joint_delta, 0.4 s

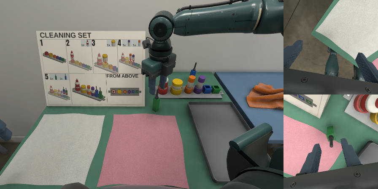R joints 121 52 -119 109 106 -82 35, 430 -249 121, -1 -2 -100, 27 -96 1, 42. L joints 108 58 -92 118 -75 97 -119, 386 229 164, 0 0 -100, 0 -100 0, 110. Torso joints 300. Base. Head -25 42. Camera 105 -35 435, 67 -31 -67, -42 -91 0

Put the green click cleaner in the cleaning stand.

R443494462510440576545500 B500500500
